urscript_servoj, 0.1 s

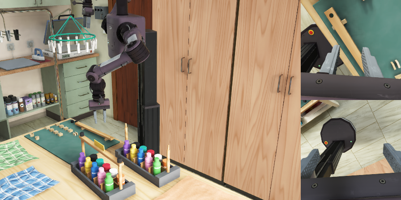R joints 46 142 13 140 -82 73 133, 223 -283 565, 12 6 -99, 2 -100 -6, 110. L joints 65 79 -100 123 -63 -24 30, 298 320 117, 0 3 -100, 99 -15 0, 37. Torso joints 925. Base. Camera 636 1920 827, -35 -87 -34, -93 37 0
servoj([0.8039, 2.4783, 0.2200, 2.4433, -1.4254, 1.2820, 2.3212]) # right
rq_move(0) # right
servoj([1.1271, 1.3797, -1.7493, 2.1384, -1.0922, -0.4140, 0.5263]) # left
rq_move(168) # left
set_torso([0.925])
set_base([0.000, 0.000, 0.0000])

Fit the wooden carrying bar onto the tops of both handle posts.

servoj([0.8038, 2.4800, 0.2199, 2.4420, -1.4265, 1.2834, 2.3188]) # right
servoj([1.1852, 1.3314, -1.8385, 2.1094, -1.0189, -0.3777, 0.6839]) # left
set_base([0.000, 0.000, -0.0001])
